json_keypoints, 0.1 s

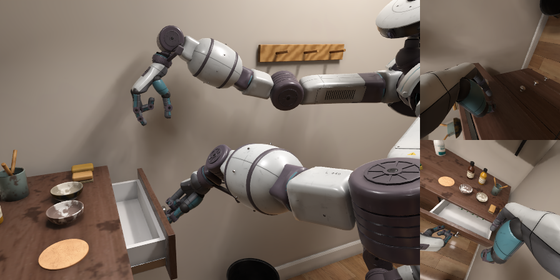R 894 277 1049, -20 -7 -98, 72 66 -20, 38, tips 21 18 153, 21 98 155, 9 54 92. L 774 423 783, 50 58 -64, -60 77 23, 7, tips 21 -39 153, 24 -78 155, 9 -55 93. Camera 362 1091 1275, 36 -88 -31, -92 -38 -1
{"right": {"points": [918.4, 285.8, 1165.8, 873.4, 257.8, 1054.3, 915.3, 296.1, 1042.8], "thumb": [21.0, 17.8, 153.1], "index": [21.2, 98.3, 154.7], "middle": [8.8, 54.1, 92.5]}, "left": {"points": [713.7, 354.0, 860.7, 765.9, 433.6, 786.5, 781.9, 412.9, 780.4], "thumb": [20.9, -39.2, 153.0], "index": [23.7, -78.3, 155.0], "middle": [8.9, -54.9, 92.8]}}

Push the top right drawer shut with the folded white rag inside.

{"right": {"points": [918.8, 286.1, 1165.4, 873.8, 258.2, 1053.9, 915.4, 296.3, 1042.4], "index": [21.2, 97.4, 155.0], "middle": [8.8, 54.5, 92.2]}, "left": {"points": [753.2, 396.7, 857.4, 807.5, 480.6, 788.9, 827.3, 455.3, 781.5], "thumb": [10.0, -32.9, 153.0], "index": [23.9, -77.9, 155.5], "middle": [8.9, -54.9, 92.9]}}
